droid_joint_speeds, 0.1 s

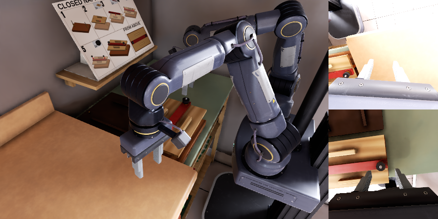R joints -74 49 -59 85 22 75 19, 422 36 181, 1 0 -100, -6 -100 0, 60. L joints -26 37 -108 78 -148 -90 -90, 342 511 251, 1 0 -100, 30 95 0, 50. Torso joints 438. Base. Camera 161 797 680, 35 -71 -61, -89 -45 1

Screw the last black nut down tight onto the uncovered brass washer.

[-0.05, -0.37, -0.17, 0.19, -0.23, 0.14, -0.28, 0.46, 0.01, 0.00, 0.01, 0.01, 0.00, 0.01, 0.00, 0.55, 0.003, 0.000, 0.000, 0.00]
